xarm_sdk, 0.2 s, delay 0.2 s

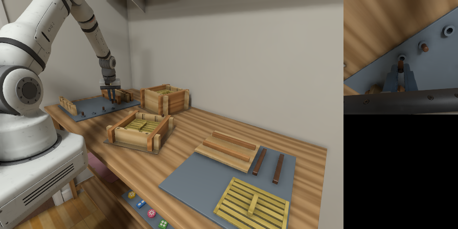R 636 172 81, 16 12 -98, -59 80 0, 11. Base. Camera -182 -508 413, 87 31 -39, 35 -94 2
arm.set_servo_cartesian([635.7, 171.7, 81.2, 179.9, 11.6, -143.6])
arm.set_gripper_position(81)
base.move(0.0, 0.0, 0.0)

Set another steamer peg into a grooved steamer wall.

arm.set_servo_cartesian([580.8, 94.6, 129.4, 179.8, 11.5, -138.7])
arm.set_gripper_position(0)
base.move(0.1, 0.0, 0.0)
